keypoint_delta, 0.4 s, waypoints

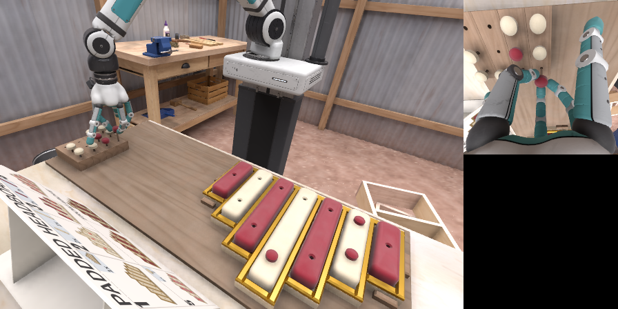R -344 374 693, 0 100 0, 100 0 0, 20, tips 0 -17 146, 97 -31 142, 11 15 146, -10 15 146, -99 -32 140. Base. Camera 474, 5 54 84, 100 -9 0

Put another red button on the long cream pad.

R554456478513500501483501499t500506497i503499498m495494496r504495497l507503503 B500500500
